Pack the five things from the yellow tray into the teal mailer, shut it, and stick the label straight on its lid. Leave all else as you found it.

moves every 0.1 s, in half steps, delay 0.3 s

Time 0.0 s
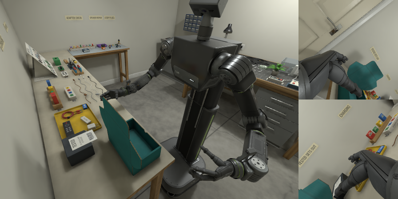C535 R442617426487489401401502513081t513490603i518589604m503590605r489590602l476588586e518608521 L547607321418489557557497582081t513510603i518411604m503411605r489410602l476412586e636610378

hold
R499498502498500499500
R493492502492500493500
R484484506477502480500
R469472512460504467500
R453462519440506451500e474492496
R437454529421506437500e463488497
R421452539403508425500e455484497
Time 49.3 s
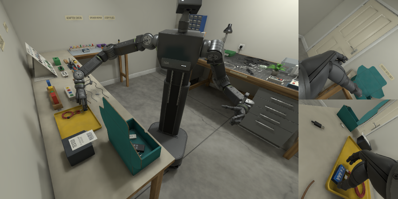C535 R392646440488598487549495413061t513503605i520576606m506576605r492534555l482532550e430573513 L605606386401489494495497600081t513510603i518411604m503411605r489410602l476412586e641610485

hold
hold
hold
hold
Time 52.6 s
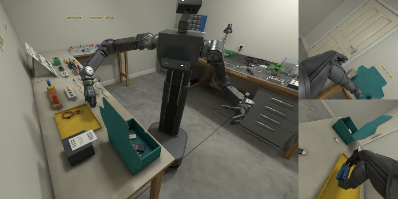C535 R416630423483597484556496417046t512506604i520564605m505565605r492534548l482534544e428565516 L605606386401489494495497600081t513510603i518411604m503411605r489410602l476412586e641610485

R619480423
R617480422498498499500
R618482420499498498500
R616484418499500496500
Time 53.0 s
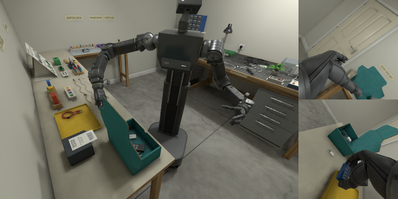C535 R436627409482596481560495420046t512506604i520564605m505565605r492535548l482535543e428570509 L605607386401489494495496600081t513510603i518411604m503411605r489410602l476412586e641610485

R615486415501500496500
R614488413502500494500
R612490412504498495500
R610492412504498495500
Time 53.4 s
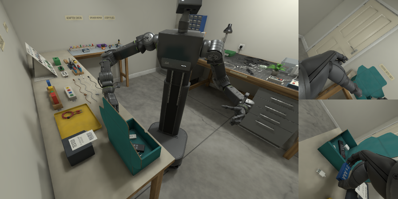C535 R455624395483597481560494420046t512506604i520564605m505565605r492535547l482535542e431579496 L605607385401489494495496600081t513510603i518411604m503411605r489410602l476412586e641610485

R610494412504496495500
R607498413
R605504415503496497500
R591512427503498497500
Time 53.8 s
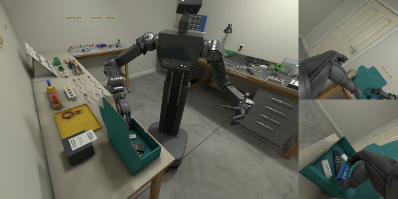C535 R473623380486598483561495421046t512506604i520564605m505565605r492535547l482535542e439587477 L605607385401489494495496600081t513510603i518411604m503411605r489410602l476412586e641610485

R569520445
R543520467501498498500
R519514485
hold
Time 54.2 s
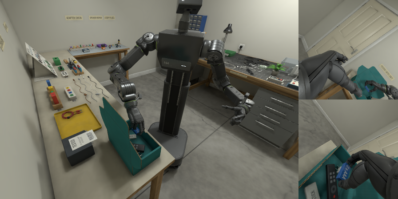C535 R490624366489598485562495422046t512506604i520564605m505565605r492535547l482535542e450589460 L605607385401489494495496600081t513510603i518411604m503411605r489410602l476412586e641610485

hold
hold
R499500504
hold
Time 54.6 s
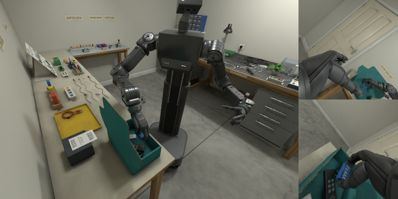C535 R494627363489598485563495422046t512506604i520564605m505565605r492535547l482535542e455590455 L605607385401489494495496600081t513510603i518411604m503411605r489410602l476412586e641610485

R497508503
R494524500
R492546500
R494566500
R496572501
R497568503
